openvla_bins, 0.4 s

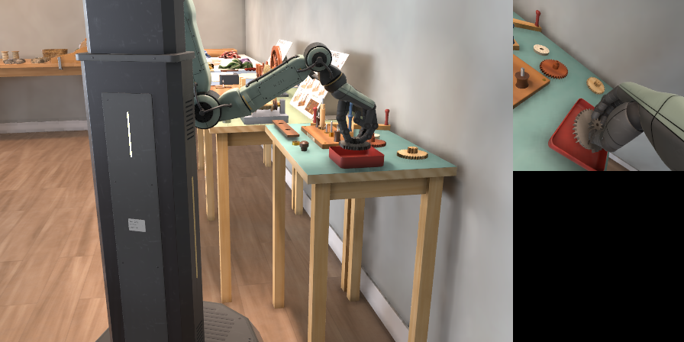R 285 -100 1486, 0 96 29, 99 -5 14, 19, tips 20 37 148, 31 76 149, 8 75 150, -14 52 67. Base. Camera 1216, -1 -96 -29

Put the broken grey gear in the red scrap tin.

128 130 129 128 128 128 10 128 128 128 127 129 129 128 128 128 128 128 128 128 128 128
